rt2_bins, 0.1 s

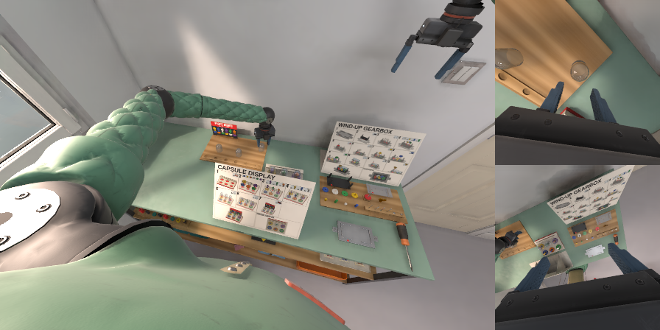R 851 -254 593, 0 0 -100, 0 -100 0, 110. L 856 217 89, 2 1 -100, 59 -81 0, 51. Base. Head 22 52. Camera 138 28 837, 56 23 -79, 37 -93 0

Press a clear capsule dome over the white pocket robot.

0 128 128 128 128 128 128 0 131 130 127 128 129 131 137 128 128 128 128 128
